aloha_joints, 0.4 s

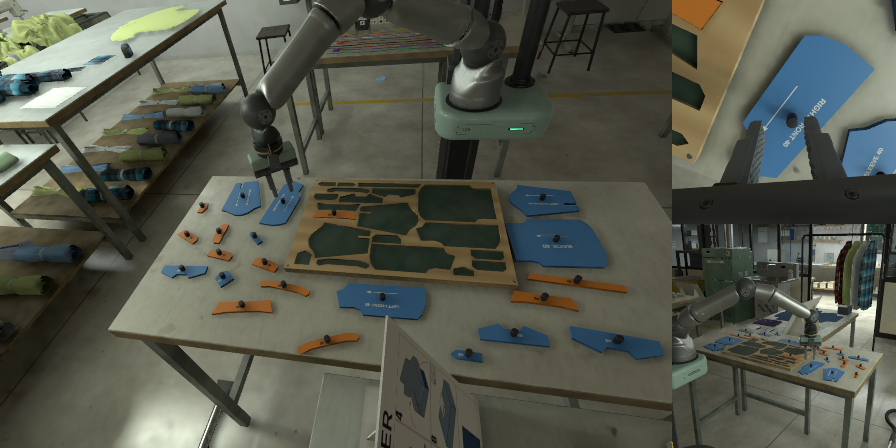R joints 59 56 15 67 -14 59 -76, 449 -514 59, 0 1 -100, 54 -84 -1, 33. Torso joints 522. Base. Camera 1103 -180 616, -68 -21 -71, -18 98 -12
[1.037, 0.972, 0.257, 1.170, -0.244, 1.035, -1.332, 0.30, 0.522, 0.000, 0.000, 0.000]

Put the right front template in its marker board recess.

[1.054, 0.995, 0.267, 1.146, -0.256, 1.030, -1.395, 0.30, 0.522, 0.000, 0.000, 0.000]
